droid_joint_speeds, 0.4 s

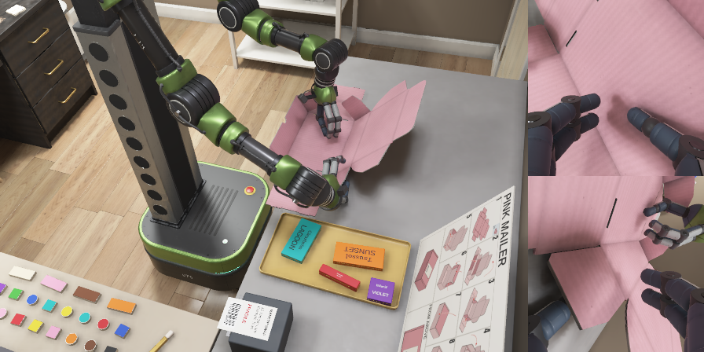R joints 16 24 52 36 -68 -130, 613 -177 46, 6 93 -37, -42 36 83, 52, tips 0 -36 145, 12 34 146, -12 34 146. L joints -20 12 79 5 -101 -29, 528 -11 28, 26 -51 -82, -61 57 -55, 28, tips 0 20 144, 12 -24 146, -12 -25 147. Torso joints 694. Base. Camera 818 -1085 1096, -29 60 -75, 93 35 -9

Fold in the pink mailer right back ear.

[0.09, -0.13, 0.30, -0.03, -0.19, 0.01, 0.58, 0.000, 0.000, 0.000, 0.000, 0.000, 0.000, 0.000, 0.000, 0.000, 0.00, 0.00, 0.00, 0.00, 0.00, 0.00, 0.47, 0.000, 0.007, -0.002, 0.000, 0.000, 0.000, 0.000, 0.000, 0.000, 0.000, 0.000, 0.000, 0.000]
